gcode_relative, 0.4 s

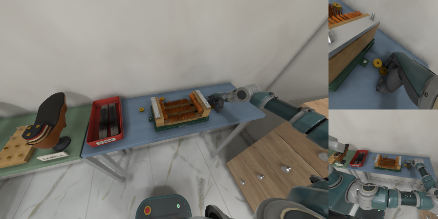R 560 -361 796, -2 12 -99, 99 17 0, 25, tips 17 19 106, 16 74 107, 7 44 74, -10 41 66, -22 39 60. Base. Camera 130 -13 1300, 66 -7 -75, -11 -99 0

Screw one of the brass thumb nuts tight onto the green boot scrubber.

G91 G1 X0.0 Y0.0 Z0.0 A0.0 B0.0 C0.0 S9.4
M100 (thumb) 0.8 10.8 -0.6
M100 (index) 1.9 -9.2 0.2
